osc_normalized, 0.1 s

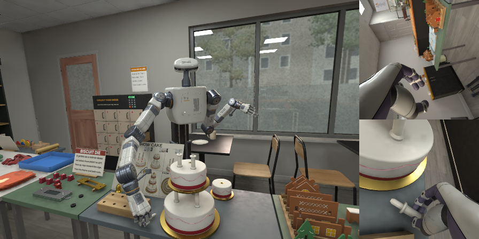R 592 -483 23, -25 2 -97, 91 34 -23, 11, tips 15 32 124, 24 58 125, 6 58 125, -10 40 60, -21 40 54. L 199 548 351, 51 72 -47, -84 53 -10, 29, tips 15 -25 124, 24 -69 125, 7 -69 125, -10 -40 66, -21 -39 60. Base. Camera 1342 -608 588, -91 38 -16, 39 92 -4

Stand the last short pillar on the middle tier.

[0.000, 0.001, 0.075, 0.000, 0.000, 0.000, 1.00, 0.000, 0.000, 0.000, 0.000, 0.000, 0.000, 0.000, 0.000, 0.000, 0.001, 0.006, -0.010, 0.000, 0.000, 0.000, 0.000, 0.000, 0.000, 0.000, 0.000, 0.000, 0.39, 0.000, 0.000, 0.000, 0.000, 0.000, 0.000, 0.000, 0.000, 0.000, 0.000, 0.000, 0.000, 0.000, 0.000, 0.000, 0.000, 0.000, 0.000]
